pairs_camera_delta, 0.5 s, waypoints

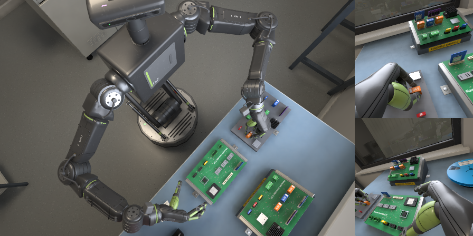R 54 286 684, 58 -48 65, 76 61 -23, 96, tips 15 -12 123, 21 106 124, 4 106 125, -13 107 122, -28 104 102. L 317 73 802, -20 58 79, -78 -58 22, 0, tips 15 -35 123, 16 -56 125, 6 -44 69, -10 -40 61, -21 -40 55. Base. Camera 842, -6 -28 -96

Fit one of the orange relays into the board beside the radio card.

R: position x=+0 y=+0 z=+0 | L: position x=-6 y=-1 z=-19 thumb thumb_x=+5 thumb_y=-37 thumb_z=-20 index index_x=+8 index_y=+37 index_z=-23 middle middle_x=+0 middle_y=+0 middle_z=-5 ring ring_x=+0 ring_y=-1 ring_z=-5 little little_x=+0 little_y=-1 little_z=-4 | base forward=+0 left=+0 turn_left=+0.0
